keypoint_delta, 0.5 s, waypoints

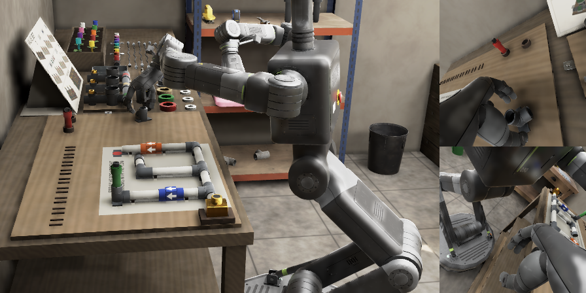R 77 622 1973, 3 100 0, 19 0 -98, 42, tips 15 18 124, 24 75 125, 6 75 125, -10 40 66, -21 39 60. L -247 654 1912, 0 100 0, 80 1 60, 60, tips 15 -9 124, 23 -84 126, 6 -85 126, -10 -40 66, -21 -39 60. Base. Camera 1571, 1 38 92, 100 -2 0

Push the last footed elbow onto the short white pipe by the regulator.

R499500498500500505502500496t500500500i500500500m500500500r500500500l500500500 L500500499504501502497501497t500500500i500500500m500500500r500500500l500500500 B500500500
